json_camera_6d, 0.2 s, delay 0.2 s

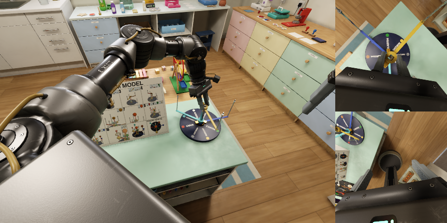R 327 18 269, 0 67 74, 81 44 -39, 110. L 182 -30 734, 32 84 45, -72 52 -47, 30. Base. Head 36 48. Camera 683, 0 -67 -74
{"right": {"position": [0.327, 0.018, 0.269], "rotation": [0.588, -0.602, 0.540, 0.809, 0.438, -0.393], "gripper": 0.110}, "left": {"position": [0.182, -0.030, 0.734], "rotation": [0.621, 0.173, -0.764, -0.717, 0.518, -0.466], "gripper": 0.030}, "base": [0.000, 0.000, 0.000], "head": [0.629, 0.839]}

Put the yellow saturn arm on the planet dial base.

{"right": {"position": [0.327, 0.018, 0.269], "rotation": [0.588, -0.602, 0.540, 0.809, 0.438, -0.393], "gripper": 0.110}, "left": {"position": [0.182, 0.000, 0.766], "rotation": [0.621, 0.173, -0.764, -0.717, 0.520, -0.465], "gripper": 0.021}, "base": [0.000, 0.000, 0.000], "head": [0.628, 0.838]}
